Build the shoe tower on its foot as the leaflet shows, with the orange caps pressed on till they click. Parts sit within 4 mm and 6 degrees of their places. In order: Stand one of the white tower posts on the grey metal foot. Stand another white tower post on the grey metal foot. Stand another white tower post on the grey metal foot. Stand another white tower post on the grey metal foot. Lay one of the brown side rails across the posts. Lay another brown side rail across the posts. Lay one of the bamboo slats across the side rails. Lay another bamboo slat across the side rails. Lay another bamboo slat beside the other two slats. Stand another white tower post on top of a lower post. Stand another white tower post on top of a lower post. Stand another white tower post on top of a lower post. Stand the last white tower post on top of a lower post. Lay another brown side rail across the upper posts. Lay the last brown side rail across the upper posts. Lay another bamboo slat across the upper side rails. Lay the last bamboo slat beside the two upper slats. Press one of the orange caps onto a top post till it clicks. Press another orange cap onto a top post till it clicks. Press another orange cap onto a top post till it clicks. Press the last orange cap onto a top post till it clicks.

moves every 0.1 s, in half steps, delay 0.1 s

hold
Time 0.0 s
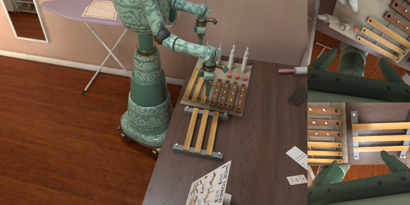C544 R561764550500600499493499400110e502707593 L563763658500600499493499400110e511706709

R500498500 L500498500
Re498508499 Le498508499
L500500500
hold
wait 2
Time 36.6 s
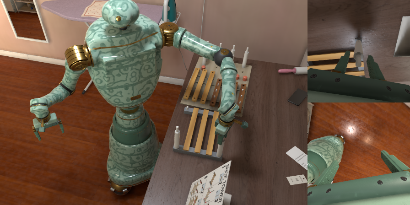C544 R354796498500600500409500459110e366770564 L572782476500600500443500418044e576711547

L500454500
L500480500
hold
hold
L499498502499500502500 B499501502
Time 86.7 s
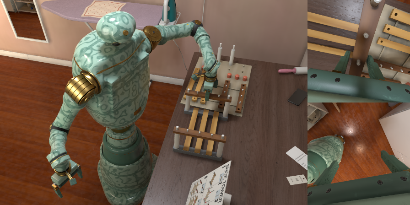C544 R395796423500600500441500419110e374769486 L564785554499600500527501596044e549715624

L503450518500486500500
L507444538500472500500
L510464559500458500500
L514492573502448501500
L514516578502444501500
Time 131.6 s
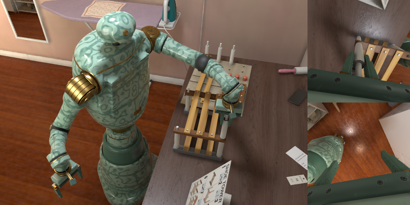C544 R395796423500600500441500419110e374769486 L572756476499600499404500527025e554719545

L500508500
L500506500
hold
hold
L500500500
hold
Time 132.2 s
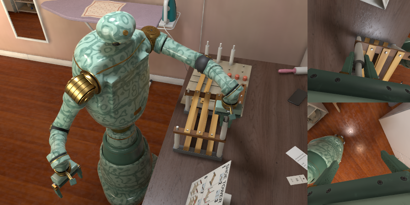C544 R395796423500600500441500419110e374769486 L572757476500600499404500527025e554720545

hold
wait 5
L500500500500500500520
hold
hold
hold
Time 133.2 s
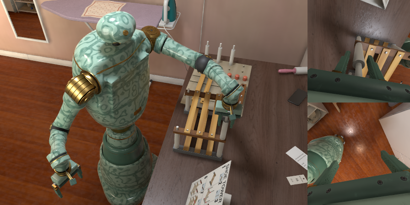C544 R395796423500600500441500419110e374769486 L572758476500600499404500527044e554720545

L499492502
L499472502
L502454507
L510446535
L516450567
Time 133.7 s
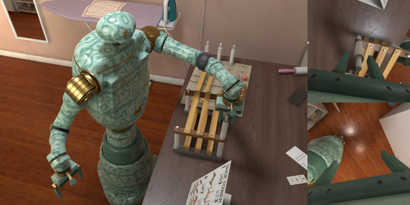C544 R395796423500600500441500419110e374769486 L572751477500600499404500527045e555716545

L525480599
L530512618
L530526627e518528619
L530526627e508528616
L530526627e498524615
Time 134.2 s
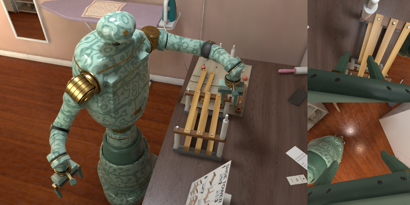C544 R395796423500600500441500419110e374769486 L579750506500600498404500527045e562716571

L532526628e490520613
L532526628
L532528628
L530526627
L529526626502500501500
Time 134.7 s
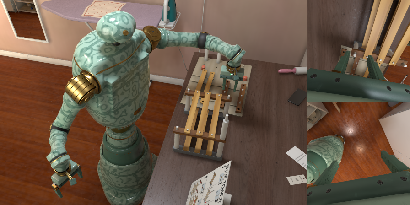C544 R395796423500600500441500419110e374769486 L588757540500600498404500527045e559721601

L530526624e461498585
L532524625
L532524625
L530524624
L530524624
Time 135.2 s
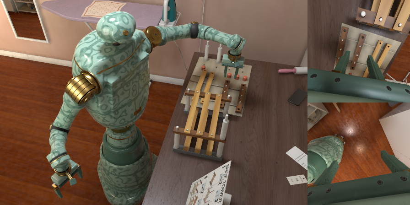C544 R395796423500600500441500419110e374770486 L597764574499600498404499527045e548719625

L530524624
L530524624
L530524624503502500500
L531524623
L530524621
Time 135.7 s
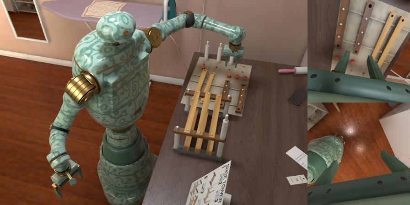C544 R395796423500600500441500419110e374770486 L605771608499600499404499527045e540708636

L529522616
L526520602
L518516577
L512512550
L506506524
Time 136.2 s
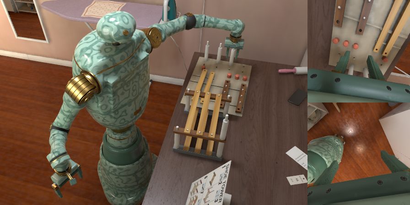C544 R395796423500600500441500419110e374770486 L612776635499600499404499527045e540711636

hold
hold
hold
L498500499
hold
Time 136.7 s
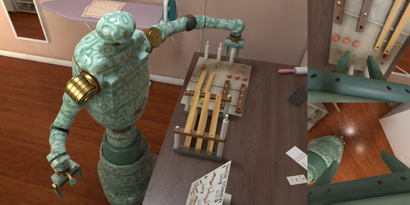C544 R395796423500600500441500419110e374770486 L612777637499600499404500527045e541712635

B499502500
B497508500
B495515500
B493522500
B491528500
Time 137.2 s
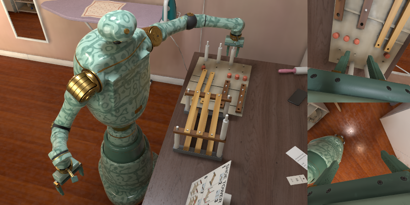C544 R396796426500600500441500419110e375769490 L613777640499600500404500527045e542712638

B489533499
B488536499
B487538500
B487538500
B488536500
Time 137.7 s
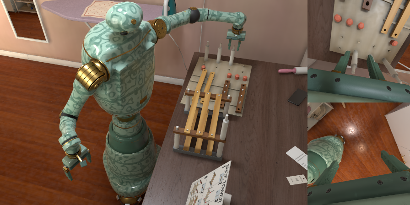C544 R402796444500600500441500419110e381769508 L619777658499600500404499527045e548712656

B490532500
B491527500
B493520499
L498498499 B496513499
hold
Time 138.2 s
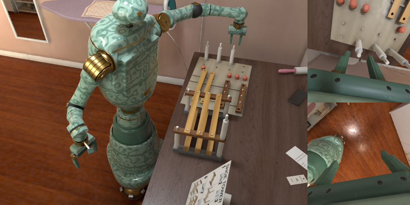C544 R407795461500600499441499419110e386770524 L625777675499600499404499527045e553712672

hold
hold
hold
hold
hold
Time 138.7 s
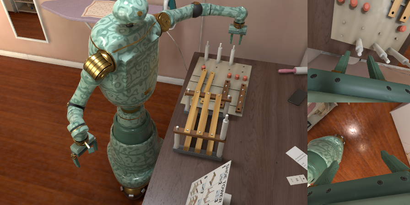C544 R407796462500600500441500419110e386770525 L625777675499600499404499527045e554712673

hold
L497516500
L497536503
L497552503
L497560500
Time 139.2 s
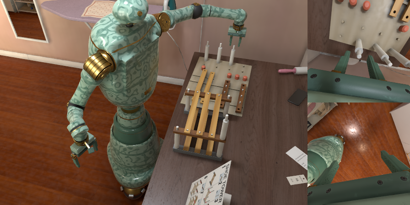C544 R407796462500600500441500419110e386770525 L625782675499600499404499527045e554714673

L497562500
L500558500
L500544500
L500530500
L500516500
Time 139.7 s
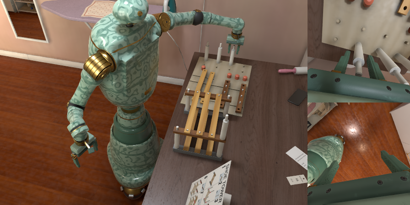C544 R407796462500600500441500419110e386770525 L625797675499600499404499527045e555723668

hold
hold
L500498500498500499460
L500498500498500499460
L500498500500500500464
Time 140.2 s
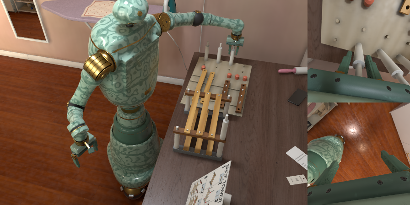C544 R407796462500600500441500419110e386770525 L625799675500600499404500527036e556724668

hold
hold
hold
L499474502
L497448497
L487428478
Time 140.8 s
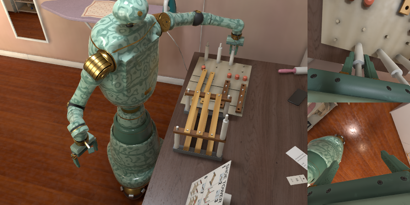C544 R407796462500600500441500419110e386770525 L625797675500600499404500527025e555723669

L474420454500500500500
L456432422
L442452399
L434464390
L434464390
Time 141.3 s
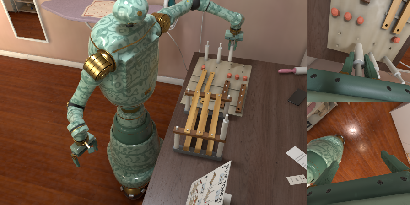C544 R407796462500600500441499419110e386770525 L616779660501600500404500527025e550700677

L434464390e490464502
L436464391e497486500
L437462390
L437464390
L437468392
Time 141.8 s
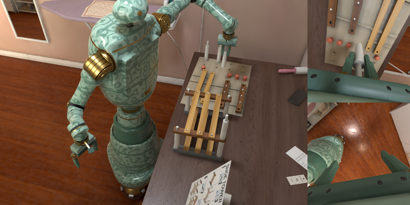C544 R407796462500600500441499419110e386769525 L599769630500600500404500527025e549691677

L441468401e521640481
L443466401e531646458
Re503504500 L443462392e548606430
L440462387
L440462387
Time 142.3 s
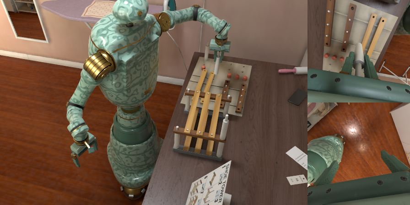C544 R407796462500600500441499419110e386769525 L582760603499600499404500527025e556718669

L440462387
L438462388497500500500e556480395
L437464390e551464393
L437464390e542456388
L435472388e531462379
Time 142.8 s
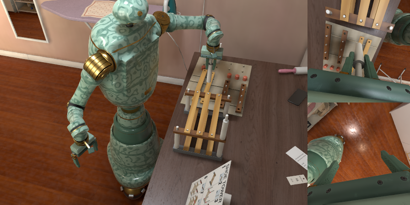C544 R407796462500600500441499419110e386770525 L566750573500600500404500527025e572718641

L434480387e518474373
L435490385e505486369
L434494384e491492370
L434496384e480494374
L432494386e467496376
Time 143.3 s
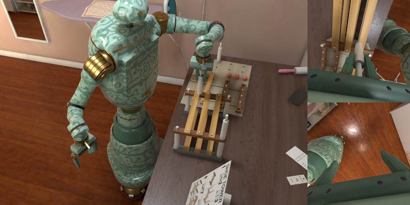C544 R407796462500600500441499419110e386770525 L548746542500600501404500528025e576710606

L432496386e456498380
L434496384e446498385
L434496384e435498388
L434496387e426500396
L437498392e420502406
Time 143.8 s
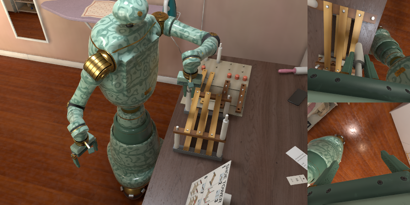C544 R407796462500600500441499419110e386770525 L532745515500600501404500527025e563708573

L443502401e418506421
L455504421
L468506446
L481504470
hold
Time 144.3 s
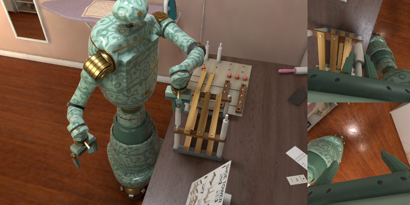C544 R407796462500600500441500419110e386770525 L517746488500600501404500528025e543708554

hold
hold
L502502501
L502504504
L502506507
